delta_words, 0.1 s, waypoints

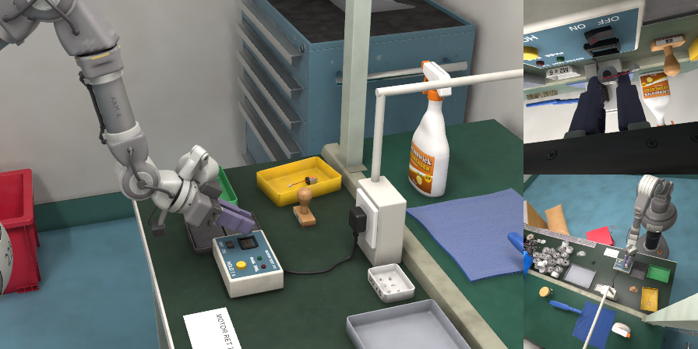R -46 743 1124, 80 57 20, -24 -1 97, 18. Camera 837, -1 50 87, 100 2 0

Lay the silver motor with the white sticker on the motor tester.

R right 4 down 10 tipaway 0 close 9
